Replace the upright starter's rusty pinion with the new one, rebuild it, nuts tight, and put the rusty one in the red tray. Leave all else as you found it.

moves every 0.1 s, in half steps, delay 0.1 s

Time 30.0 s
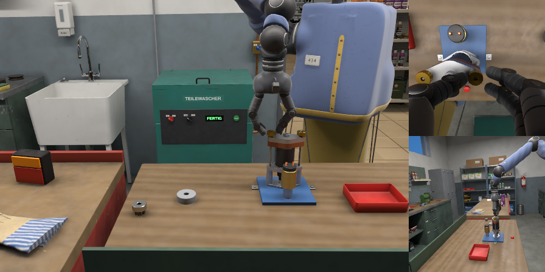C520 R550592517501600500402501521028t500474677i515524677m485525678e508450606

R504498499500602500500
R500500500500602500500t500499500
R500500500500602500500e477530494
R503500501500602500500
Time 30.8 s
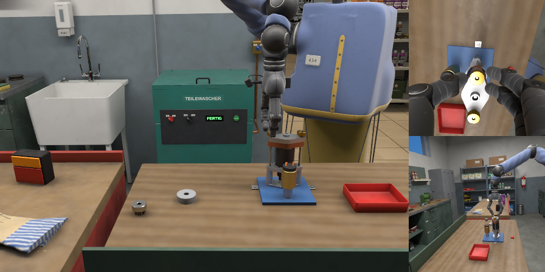C520 R550592517501600500513500599029t500473677i515525678m485525678e497462604

R503498501501602502500e481530493
R504498499500602500500
R506498501500596500500e491516497
R503498501500592500500e495508496
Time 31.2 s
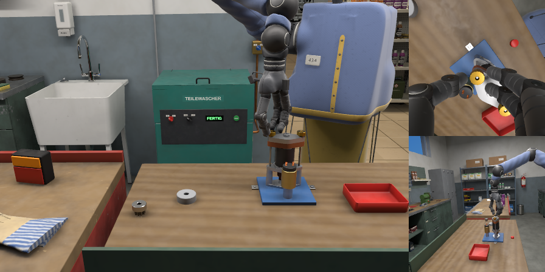C520 R550592517500600500576500565029t500473677i515525678m485525678e493468604

R503496501500594500500
R503498501500600500500e485526496
R503500501502602499500
R503498501502602499500
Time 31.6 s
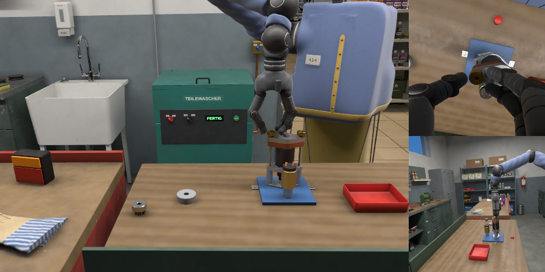C520 R550592517500600500600500501029t500473677i515525678m485525678e491471603

R503496501500602500500e485528496
R503498501500602500500
R504496499500600500500e489524495
R503498501500604500500
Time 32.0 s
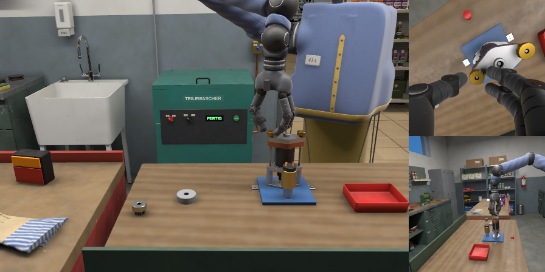C520 R550592517500600500575500433029t500473677i515525678m485525678e488477602

R503498501500602500500e488526493
R503498501500602500500
R504498499500590500500e491522494
R504500502500554500500
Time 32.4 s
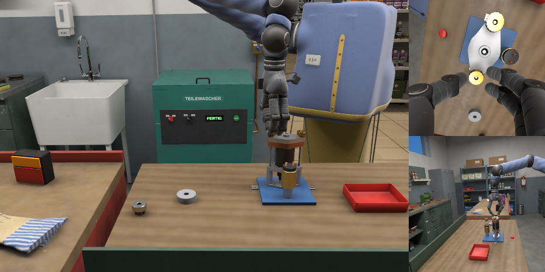C520 R550592517500600500511500401029t500473677i515525678m485525678e486481601

R503498501500518500500
hold
R503496501
hold
hold
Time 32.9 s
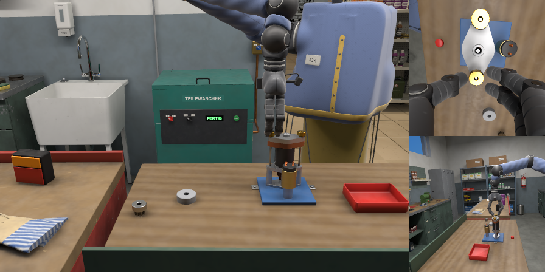C520 R550592517500600500496500400029t500473677i515525678m485525678e485483601

hold
R504496502
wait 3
R503504501t500506500i500496501m500496501e505498497
R503510501500498500500e506492498
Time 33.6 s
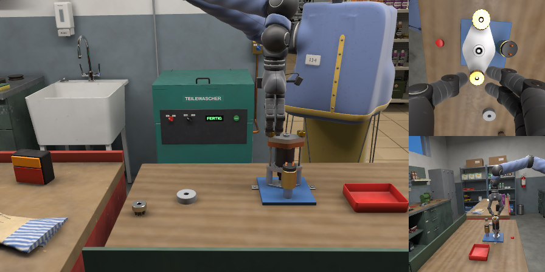C520 R550592517500600500496500400029t500473677i515525678m485525678e485483601

Rt500506500i500496500m500495500e504494499
R503500501500496500500t500501500i500494500m500494500
Ri500494500m500494500
R503500498500496500500t500500499i500495500m500494500
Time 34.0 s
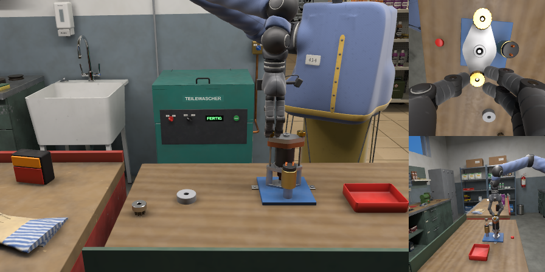C520 R550593517500600500498500400020t500477677i515520678m485520678e486481601

Ri500494499m500494499
R503498501500494500500t500506498i500497499m500496499
R503498501500482500500t500516494i500491496m500491496
R504498502500466500500t500524490i500485493m500485493
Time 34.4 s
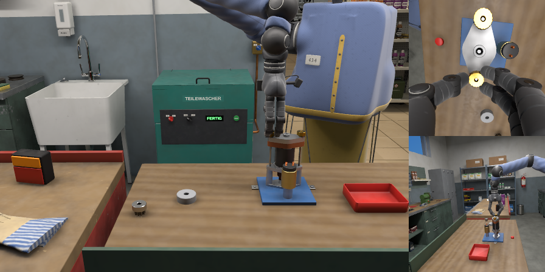C520 R550594517500600500500500400017t500476677i515515678m485516679e486481601

R503498501500440500500t500526488i500483492m500483492e506488501
R503496501498414501500t500524490
R504496499498402501500t500524490e514476503
R504496499500400500500i500483493
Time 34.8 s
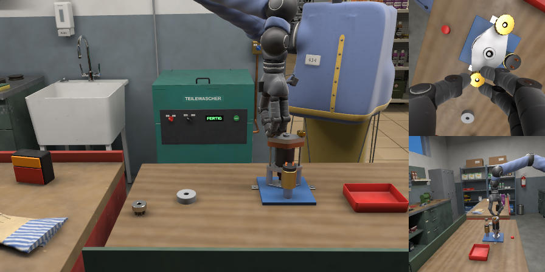C520 R550594517500600500540500408012t500479676i515514677m485514677e487478602

R504496499501400502500
R504496499498400501500e513478501
R504496499498400501500
R504496499500398500500e516476502
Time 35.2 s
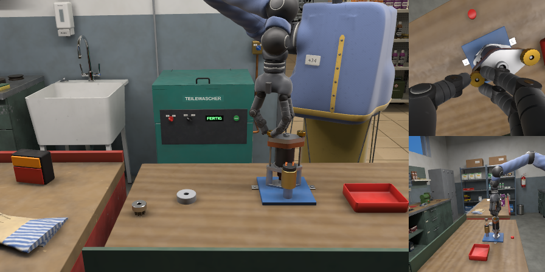C520 R550594517500600500591500458012t500479676i515514677m485514677e490473602

R503496501500398500500
R504496499500400500500e517476503
R504496502498400501500
R506496501498400501500e520474501
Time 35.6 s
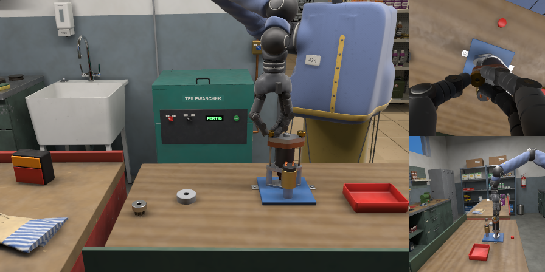C520 R550594517500600500596499529012t500479676i515515677m485514677e494468603

R506498501500400500500
R504496502500400500500e522474500
R504496502500398500500
R504498502498396501500
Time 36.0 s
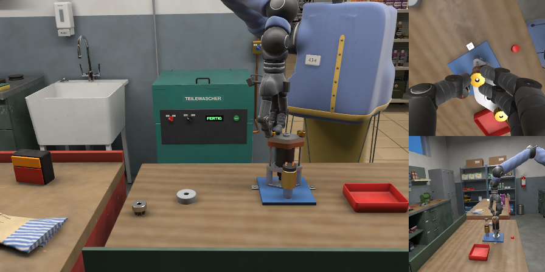C520 R550594517500600500560499580012t500479676i515515677m485514677e498462604

R504498502498394501500e523474502
R504498502500394500500
R503498501500394500500e529472500
R503498501500396500500
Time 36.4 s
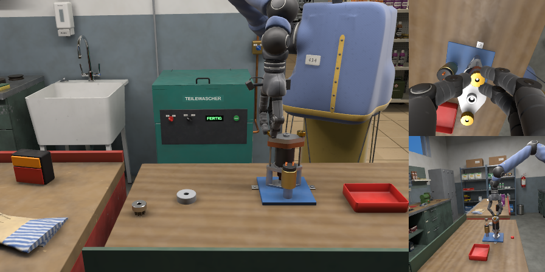C520 R550594517500600500479500598012t500479676i515515677m485514677e504455604

R502498503498396501500
R501498502500396500500e526476499
R501498502500396500500
R503498501500396500500e534474496
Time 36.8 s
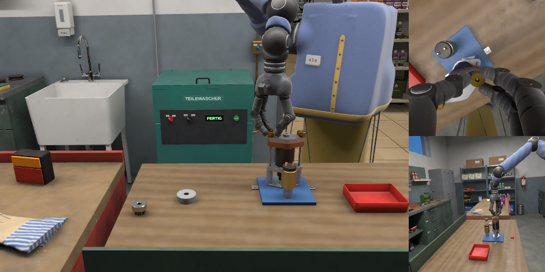C520 R550594517500600500418500557012t500479676i515515677m485514677e510449605

R503498501500394500500
R503498501500394500500
R503498501500396500500e535476498
R501498502500396500500
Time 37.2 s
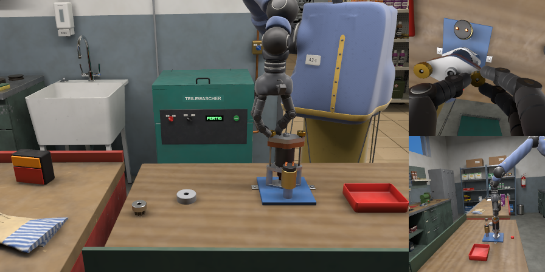C520 R550594517500600500401500485012t500480676i515515677m485514677e517443604

R503498501500398500500
R503498501500430500500
R503498501500468500500
hold
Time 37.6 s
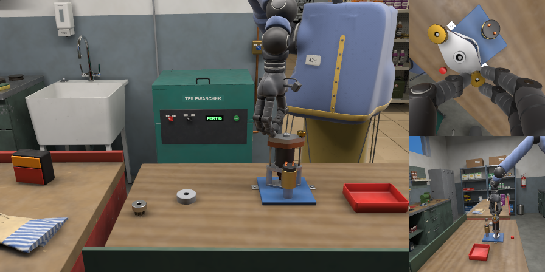C520 R550593517500600500431500427012t500479676i515515677m485514677e525438604

hold
R503496501500502500500t500520492i500485494m500487495
R503496501500504500500t500508497i500493498m500494498
R503492501500508500500t500499500i500501500m500501500
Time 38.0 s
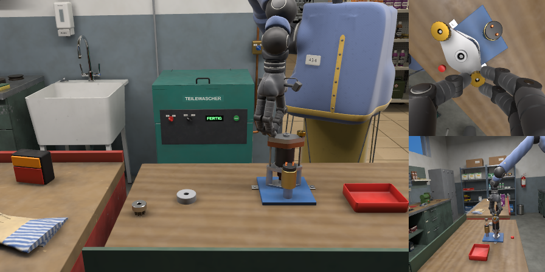C520 R550593517500600500434500425012t500479676i515515677m485514677e525438605

R503488501500516500500t500498500i500502500m500502500
R503490501500548500500t500497500i500503500m500503500e469518501
R503494501500582500500t500497500i500504500m500503500e454530500
R503498501500602500500t500496500i500508500m500508500
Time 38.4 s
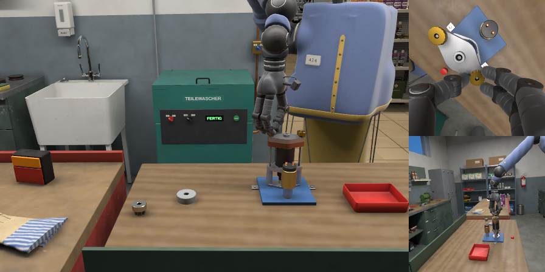C520 R550592517500600500422500438017t500477676i515517678m485516678e522439606

R502498499500606500500t500498500
R504498499501604502500m500506500
R504498499501604502500e468530495
R506498501500606500500i500501500
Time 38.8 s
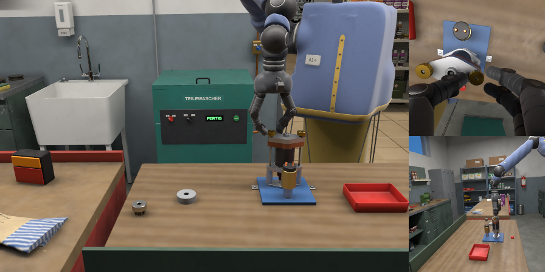C520 R550592517500600500400500507028t500474676i515524678m485524678e513446605

R503496501500606500500
R503498501500604500500e469532494
R502498499500606500500
R504498499500604500500
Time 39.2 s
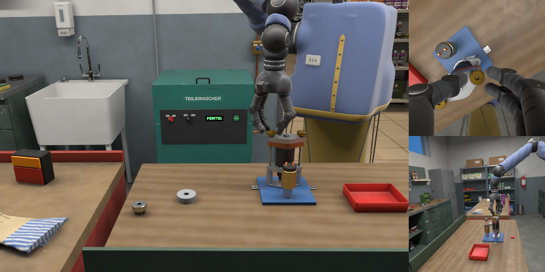C520 R550592517500600500426500567029t500474677i515525678m485525678e506452605

R504498502501604502500e475532495
R503498501501602502500
R504498499500600500500e478530496
R503498501500600500500
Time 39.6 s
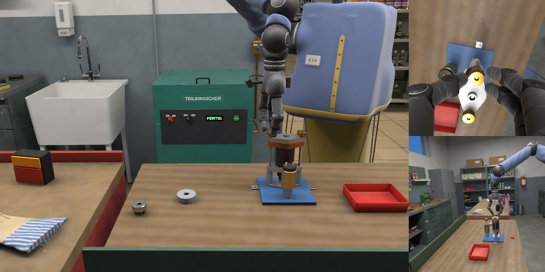C520 R550592517500600500492500600029t500474677i515525678m485525678e500458605

R504498502500600500500
R503498501500600500500e478530493
R503498501500600500500
R504498499500600500500e482528495
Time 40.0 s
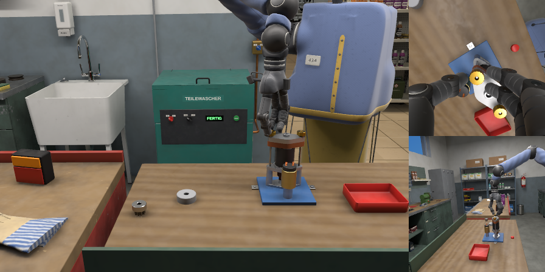C520 R550592517500600500561500580029t500474677i515525678m485525678e495464604

R506498501502602499500
R503498501502600499500
R503498501500600500500e484528494
R503498501500600500500
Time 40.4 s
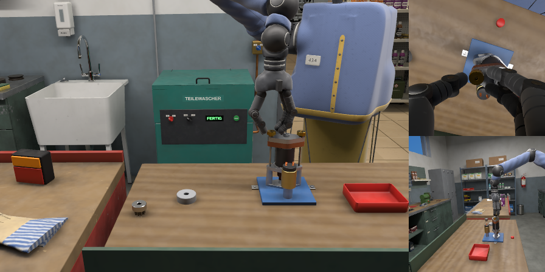C520 R550592517500600500598500519029t500474677i515525678m485525678e492470603

R503496501500600500500e487526495
R503498501500602500500
R503498501500602500500e488528493
R503498501500600500500
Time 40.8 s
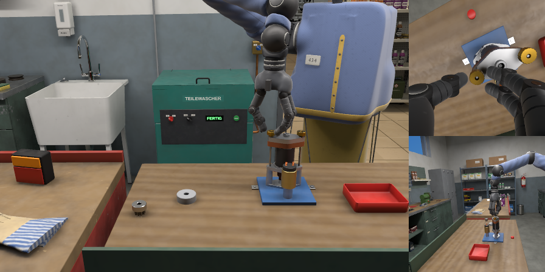C520 R550592517500600500581500441029t500474677i515525678m485525678e489475603

R503498501500600500500e488526493
R504498499500600500500
R504498499500600500500e489524495
R504498502502572499500
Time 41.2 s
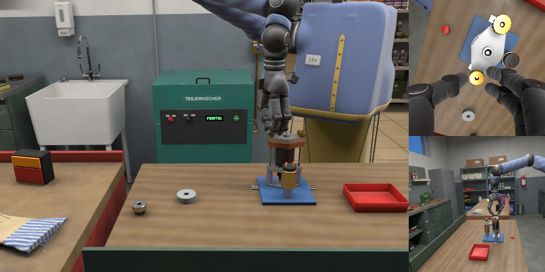C520 R550592517500600500522500402029t500474677i515525678m485525678e486480602

R503498501500532500500
hold
R504498502500500500500
Rt500501500i500499500m500499500
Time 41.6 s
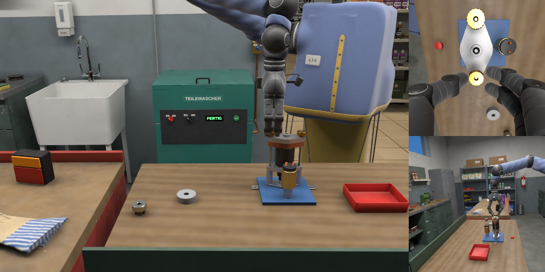C520 R550592517500600500489500401029t500474677i515525678m485525678e486482601

R503500501t500505500i500495500m500496500e503496501
R503506501500498500500e507490500
R503506501500496500500t500505500i500495500m500496500e508484502
R504502502500496500500t500499500i500495500m500496500e508482502
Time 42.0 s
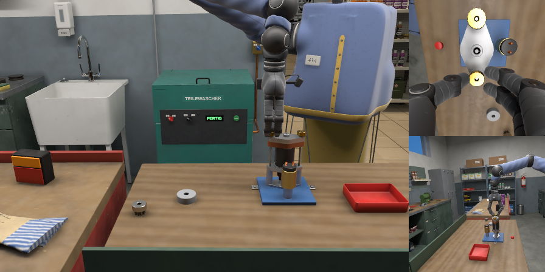C520 R550593517500600500490500401022t500477677i515521678m485522678e486481601

R503498501500496500500t500499500i500495500m500496500e506488501
Ri500495500m500496500
R502498499500496500500i500495500m500496500
R503498501i500499500m500496500
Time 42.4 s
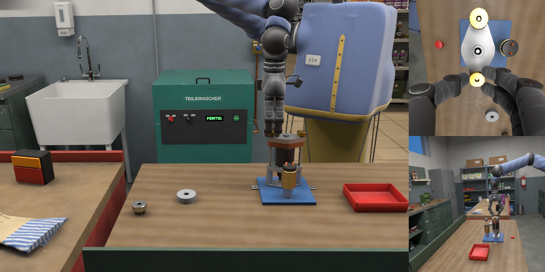C520 R550593517500600500492500400018t500476677i515516678m485517678e488478602

R504498502498486501500i500501500m500496500
R504498502498472501500m500499500
R503498501500448500500t500507498i500493498m500496499e507490500
R503498501501422502500t500514495i500487496m500491496
